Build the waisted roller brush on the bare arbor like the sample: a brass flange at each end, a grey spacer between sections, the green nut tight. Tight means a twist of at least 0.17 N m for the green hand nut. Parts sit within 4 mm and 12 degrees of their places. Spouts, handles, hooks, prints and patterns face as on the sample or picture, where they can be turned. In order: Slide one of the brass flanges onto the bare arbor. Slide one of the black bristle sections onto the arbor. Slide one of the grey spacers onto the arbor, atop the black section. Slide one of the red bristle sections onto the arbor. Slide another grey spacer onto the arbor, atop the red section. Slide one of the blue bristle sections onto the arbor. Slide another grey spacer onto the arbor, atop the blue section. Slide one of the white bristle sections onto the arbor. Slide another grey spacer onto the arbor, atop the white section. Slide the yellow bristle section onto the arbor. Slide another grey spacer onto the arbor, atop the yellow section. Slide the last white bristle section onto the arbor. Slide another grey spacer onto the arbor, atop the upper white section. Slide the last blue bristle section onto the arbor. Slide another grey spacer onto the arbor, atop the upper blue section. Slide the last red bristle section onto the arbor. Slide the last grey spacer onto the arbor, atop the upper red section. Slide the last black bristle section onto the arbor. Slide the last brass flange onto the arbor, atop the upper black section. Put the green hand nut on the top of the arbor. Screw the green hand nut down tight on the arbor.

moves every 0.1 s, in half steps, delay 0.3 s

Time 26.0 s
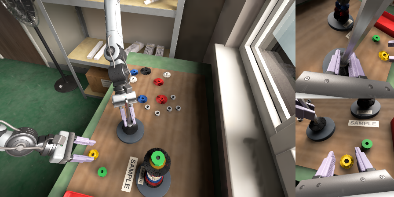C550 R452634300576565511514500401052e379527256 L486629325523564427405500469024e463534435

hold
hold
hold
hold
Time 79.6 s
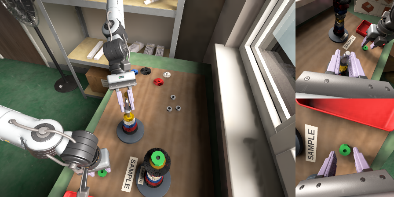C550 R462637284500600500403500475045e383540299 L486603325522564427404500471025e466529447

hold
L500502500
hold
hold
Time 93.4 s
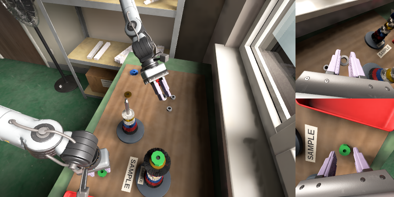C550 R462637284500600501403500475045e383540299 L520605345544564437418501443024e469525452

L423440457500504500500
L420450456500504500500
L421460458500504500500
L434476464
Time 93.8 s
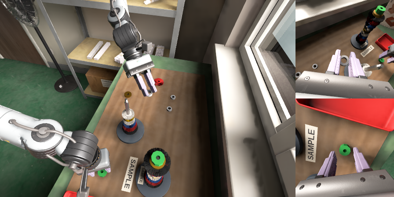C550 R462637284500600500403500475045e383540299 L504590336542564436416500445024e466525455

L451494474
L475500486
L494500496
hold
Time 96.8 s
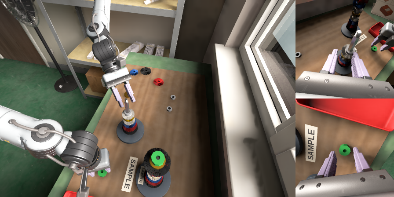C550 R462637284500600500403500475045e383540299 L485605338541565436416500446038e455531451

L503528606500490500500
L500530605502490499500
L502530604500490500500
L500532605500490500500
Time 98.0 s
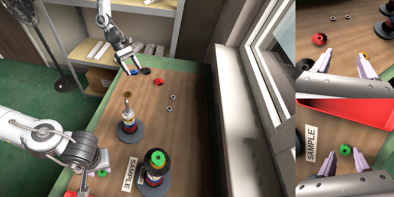C550 R462637284500600501403500475045e383540299 L486624408553564445429499430065e450511477

L492534546
L495520521
hold
hold
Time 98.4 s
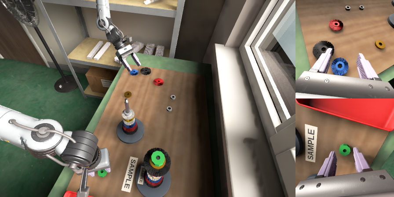C550 R462637284500600500403500475045e383540299 L485633425556564448433499426065e445513476

hold
L502514499
L502528499
L501532497
L499530498500498500478
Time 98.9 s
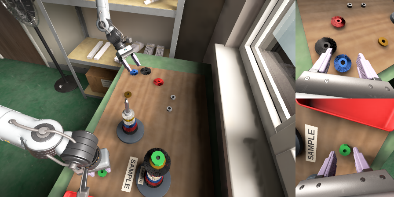C550 R462637284500600500403500475045e383540299 L484635427556564448433500426065e444515475

L498520501
L500510500
hold
hold
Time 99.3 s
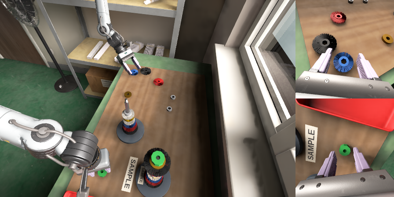C550 R462637284500600500403500475045e383540299 L485641427557564449433500426065e442520469

hold
hold
hold
hold
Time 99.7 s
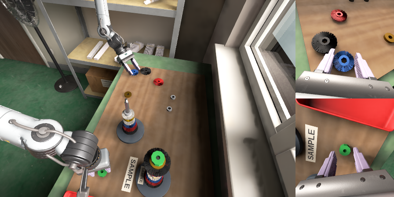C550 R462637284500600500403500475045e383540299 L485642427557564449433500426052e442521468

L499478492
L500454478499502498500
L501436459500508500500
L500428435500516500500
L501428420500520500500
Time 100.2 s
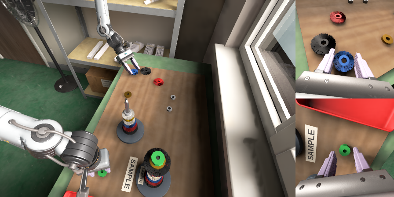C550 R462637284500600500403500475045e383540299 L485639425557564449433500426052e442520469

L502432413500522500500
L501436409498524501500
L503438409497524499500
L502440407500524500500
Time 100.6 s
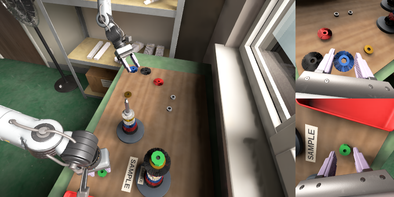C550 R462637284500600500403500475045e383540299 L485624411550565443425500434052e450510478

L501442405500524500500
L501444405498524501500
L499446406498524501500
L501446405500524500500
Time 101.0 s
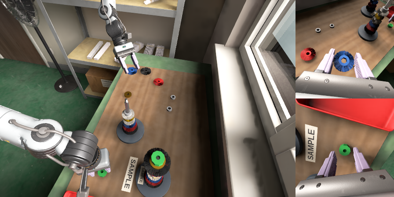C550 R462637284500600500403500475045e383540299 L485610390540565435414501448052e457505481

L503448404500524500500
L502450402500524500500
L500452401500524500500
L502454400500524500500
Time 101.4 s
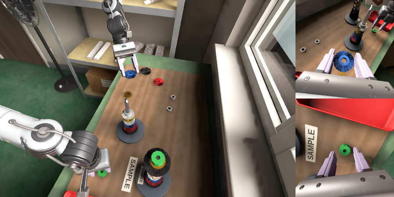C550 R462637284500600500403500475045e383540299 L485598370527564429406501465052e464505479

L502458400499522503500
L502464400501520502500
L503472404500516500500
L503484419500510500500
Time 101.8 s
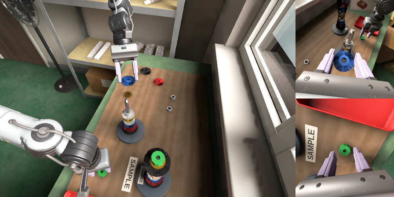C550 R462637284500600500403500475045e383540299 L485588348514564425402501482052e471510471

L501494444
L500498472
L499500492
hold
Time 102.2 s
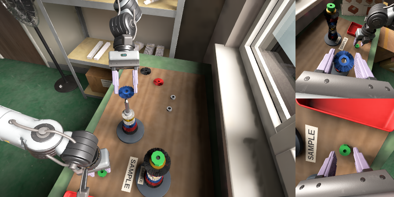C550 R462637284500600500403500475045e383540299 L486583328506564424400500492052e478518457

hold
L500508496
L499514492
L500518494
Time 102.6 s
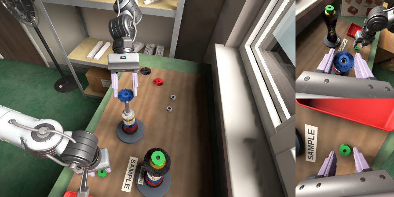C550 R462637284500600500403500475045e383540299 L485583326506565424400500492052e478520454

L499522498
L500526500
L500528500
L501538502
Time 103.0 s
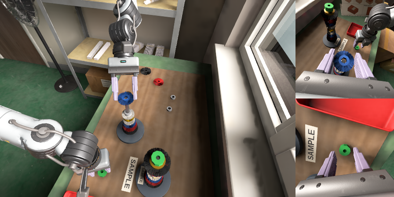C550 R462637284500600500403500475045e383540299 L485586325506565424400500492052e478521452

L500550500
L499558498
L500558500500498500513
L500540500
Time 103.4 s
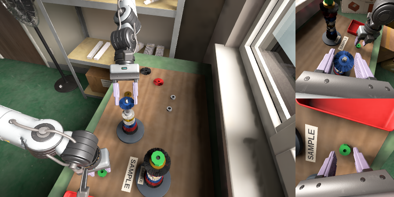C550 R462637284500600500403500475045e383540299 L485594325506564424400500492051e477523451

L500516500
L500504500
hold
hold
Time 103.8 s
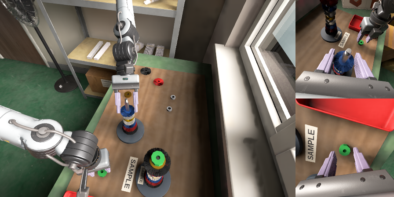C550 R462637284500600500403500475045e383540299 L485604325507564424400500491051e474526447

hold
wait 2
L499494520
L503488542
L519492559500496500500
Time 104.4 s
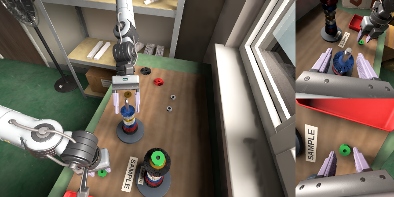C550 R462637284500600500403500475045e383540299 L485604325507564424400500491064e474526446

L536500565500492500474
L558514559498486501500
L575528548498482501500
L580540539500482500500
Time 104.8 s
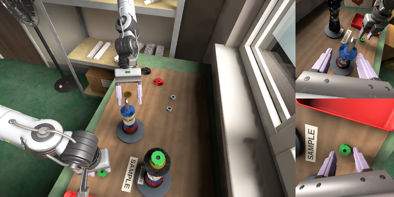C550 R462637284500600501403500475045e383540299 L488602335508565424401500489064e474523453

L582546534502482499500
L581550531502480499500
L578552529500480500500
L576554530499482498500
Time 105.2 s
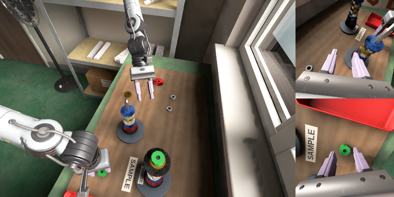C550 R462637284500600500403500475045e383540299 L504609345518564425403500477039e475520457

L576556528499482498500
L570560526500482500500
L561558523500482500500
L541550518502488499500
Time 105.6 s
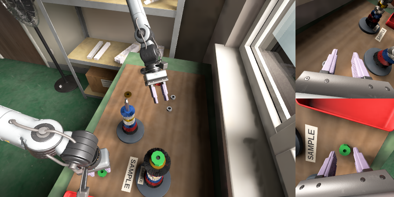C550 R462637284500600500403500475045e383540299 L521621351528564428407500463038e475523451

L521540511502494499500
L510522505
L501508502
hold
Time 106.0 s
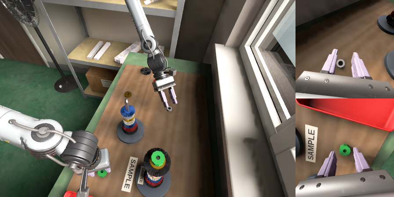C550 R462637284500600500403500475045e383540299 L533633356535564432411500454038e476528439

hold
L500514500
L500528500
L499532498
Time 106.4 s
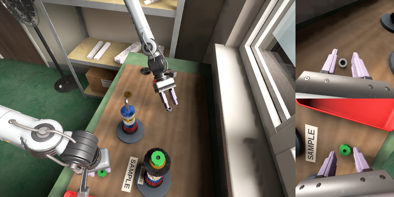C550 R462637284500600500403500475045e383540299 L534635356536564432412500453038e476529436

L499530498501500502477
L500518500
L500508500
L501504502
